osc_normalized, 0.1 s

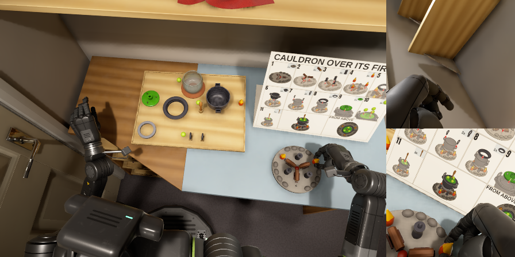R 355 -570 45, 3 24 -97, 99 -13 0, 5, tips 15 32 124, 16 59 126, 6 45 63, -10 43 56, -22 42 51. L 521 213 154, 94 26 -24, -23 -9 -97, 22, tips 15 -21 124, 15 -72 125, 7 -43 74, -10 -40 66, -22 -39 60. Base. Camera 120 -179 927, 37 4 -93, 1 -100 -4

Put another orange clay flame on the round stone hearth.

[-0.002, 0.001, -0.007, 0.000, 0.000, 0.000, 1.00, 0.000, 0.000, 0.000, 0.000, 0.000, 0.000, 0.000, 0.000, 0.000, 0.000, 0.000, 0.000, 0.000, 0.000, 0.000, 0.000, 0.000, 0.000, 0.000, 0.000, 0.000, 0.53, 0.000, 0.000, 0.000, 0.000, 0.000, 0.000, 0.000, 0.000, 0.000, 0.000, 0.000, 0.000, 0.000, 0.000, 0.000, 0.000, 0.000, 0.000]
